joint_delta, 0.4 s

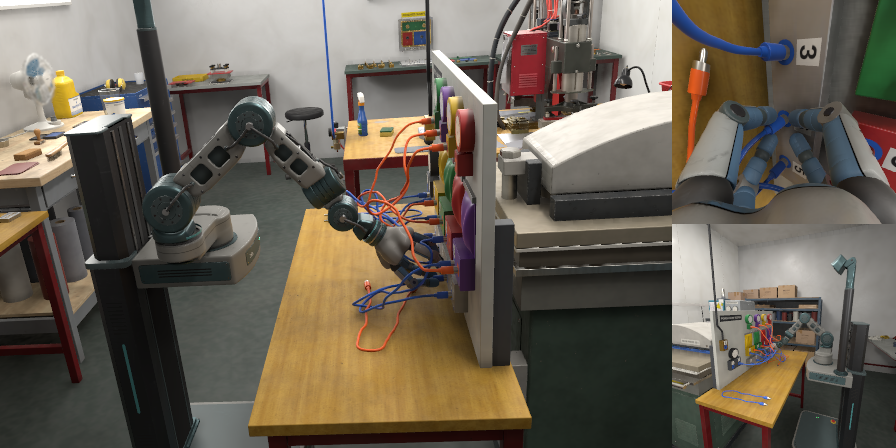R joints 95 -98 42 106 3 -21 49, 637 -143 880, 80 0 -60, 43 -71 56, 30, tips 0 -25 159, 21 0 157, 0 23 156, -25 0 159. Torso joints 580. Base. Camera 523 -1462 1522, -8 93 -36, 100 6 -7

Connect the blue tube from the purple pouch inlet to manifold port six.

R553445444561499510501518t500497499i508500501m500515502r492500500 T499
